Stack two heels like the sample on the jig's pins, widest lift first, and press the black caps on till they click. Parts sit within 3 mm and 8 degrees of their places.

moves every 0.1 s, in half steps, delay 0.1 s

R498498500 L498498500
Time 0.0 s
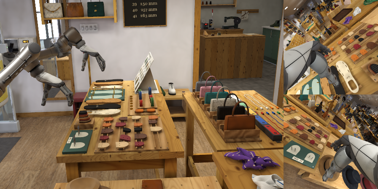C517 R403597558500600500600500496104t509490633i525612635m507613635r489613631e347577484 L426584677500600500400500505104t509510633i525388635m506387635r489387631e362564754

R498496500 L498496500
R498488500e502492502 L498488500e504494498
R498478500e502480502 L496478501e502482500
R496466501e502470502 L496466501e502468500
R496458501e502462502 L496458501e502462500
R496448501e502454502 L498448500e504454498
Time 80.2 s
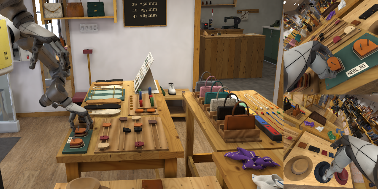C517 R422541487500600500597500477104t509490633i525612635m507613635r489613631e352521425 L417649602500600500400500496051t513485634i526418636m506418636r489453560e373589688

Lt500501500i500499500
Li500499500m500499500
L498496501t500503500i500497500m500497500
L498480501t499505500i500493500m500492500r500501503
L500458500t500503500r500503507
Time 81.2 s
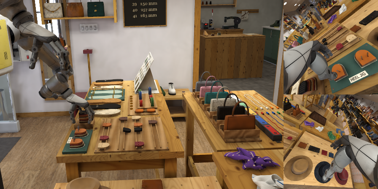C517 R422541487500600500597500477104t509490633i525612635m507613635r489613631e352521425 L421636598500600499400500496064t512489634i525409636m507409636r489457569e380588684

L567526423e549520419
L566528426e545516420
L566528426e543512420
L565528428e541506419
L564530431e537504420
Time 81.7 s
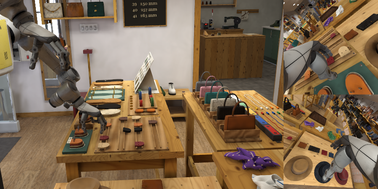C517 R422541487500600500597500477104t509490633i525612635m507613635r489613631e352521425 L439643578499600500400499496064t512489634i525409636m507409636r489457571e392593664

L551526443e527502434
L536522461e518500452
L517512482
hold
hold
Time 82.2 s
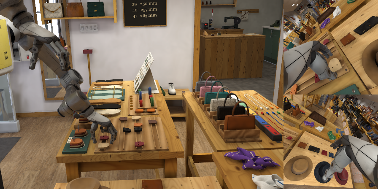C517 R422541487500600500597500477104t509490633i525612635m507613635r489613631e352521425 L451649565499600500400499496064t512489634i525409636m507409636r489457571e399593649

hold
hold
hold
L501500502
hold
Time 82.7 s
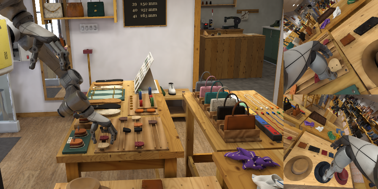C517 R422541487500600500597500477104t509490633i525612635m507613635r489613631e352521425 L451649565500600500400500496064t512489634i525409636m507409636r489457571e399593650

hold
hold
L499514503t501496500i500503500m500504500
L499528503500498500500t501495500i500505500m500505500
L497524503t501495500m500505500
Lt501496500i500505500m500505500
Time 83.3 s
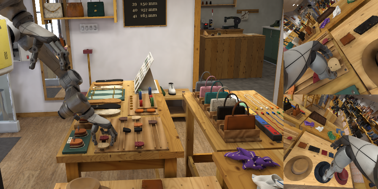C517 R422541487500600500597500477104t509490633i525612635m507613635r489613631e352521425 L451651565500600500400500496060t512487634i525411636m507411636r489457571e398594649

Lt501496500i500505500m500506500
Lt501496500i500505500m500506500
Lt500501500i500501500m500501500
L499494503t500496500i500501500m500502499r500500499
L499480503t501490499i500503499m500503498r500500497
